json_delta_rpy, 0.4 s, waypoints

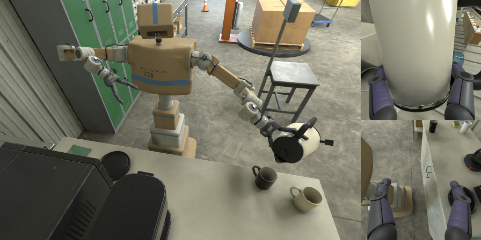R 333 -92 1187, 12 76 -64, 99 -13 3, 126, tips 0 -74 146, 0 74 147. L 489 725 1138, 31 86 -41, -2 44 90, 119, tips 0 63 148, 0 -73 145. Camera 1060 368 1780, -69 -17 -70, -21 98 -2

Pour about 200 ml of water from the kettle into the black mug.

{"right": {"position": {"x": -0.3, "y": -0.3, "z": 0.1}, "rotation": {"roll": 0.1, "pitch": 0.1, "yaw": 0.0}}, "left": {"position": {"x": 3.4, "y": -4.7, "z": 8.9}, "rotation": {"roll": 3.9, "pitch": 5.0, "yaw": 0.2}, "grip": 0.83, "thumb": {"thumb_x": 0.0, "thumb_y": -30.0, "thumb_z": 0.0}, "index": {"index_x": 0.0, "index_y": 54.0, "index_z": 2.0}}}
